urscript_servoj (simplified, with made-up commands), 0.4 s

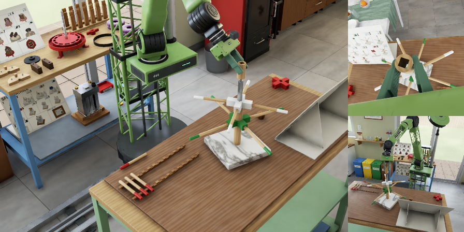R joints 16 24 98 55 31 -79, 926 -147 1203, 66 25 -71, 35 -94 0, 28. Torso joints 588. Base. Camera 1888 -1117 1972, -67 46 -58, 58 81 -4
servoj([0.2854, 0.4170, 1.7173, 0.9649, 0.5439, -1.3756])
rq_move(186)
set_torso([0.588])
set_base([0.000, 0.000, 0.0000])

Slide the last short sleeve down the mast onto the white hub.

servoj([0.2844, 0.4323, 1.7467, 1.0382, 0.5148, -1.4611])
rq_move(255)
set_base([0.000, 0.000, -0.0002])
